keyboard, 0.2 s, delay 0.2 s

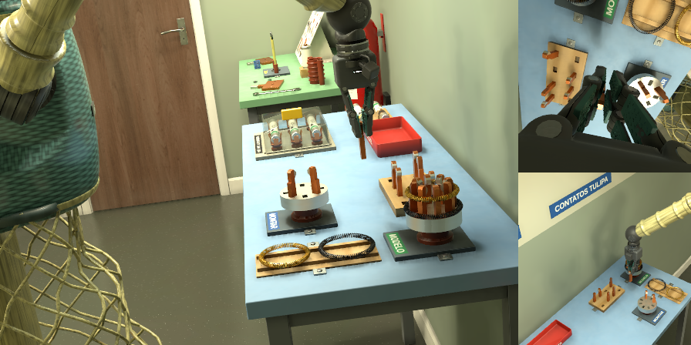R 154 403 1462, 2 100 1, -100 2 -3, 9. Base. Camera 1493, -4 31 95, 99 13 0

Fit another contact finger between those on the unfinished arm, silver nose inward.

> a45 s4 x9
